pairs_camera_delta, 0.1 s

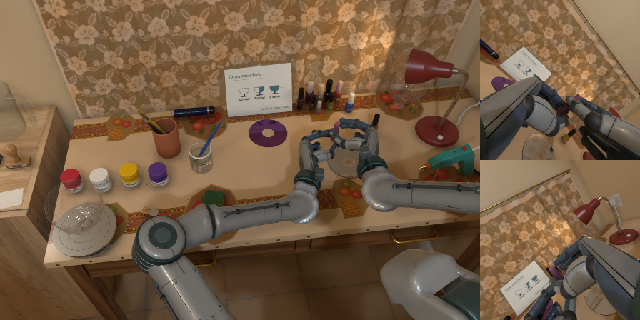R 247 -78 998, -64 -38 67, 72 -60 35, 25, tips 15 28 122, 24 67 123, 6 67 123, -9 32 79, -18 32 70. L 239 -57 1027, 83 -44 35, 56 68 -47, 12, tips 16 -35 122, 23 -61 122, 7 -63 123, -8 -29 65, -17 -31 56. Camera 1654, -2 -65 -76

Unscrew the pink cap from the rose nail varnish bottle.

R: position x=+0 y=+2 z=+0 rotation rx=+6.7 ry=-5.0 rz=+2.7 grip=-1 thumb thumb_x=+0 thumb_y=+0 thumb_z=+0 index index_x=+0 index_y=+0 index_z=+0 middle middle_x=+0 middle_y=+0 middle_z=+0 ring ring_x=+0 ring_y=+0 ring_z=-1 little little_x=+0 little_y=+0 little_z=+1 | L: position x=+0 y=+0 z=+0 grip=-12 thumb thumb_x=+1 thumb_y=-12 thumb_z=-5 index index_x=-1 index_y=+6 index_z=-2 middle middle_x=-1 middle_y=+8 middle_z=-3 ring ring_x=+0 ring_y=+0 ring_z=+0 little little_x=+1 little_y=+0 little_z=+1
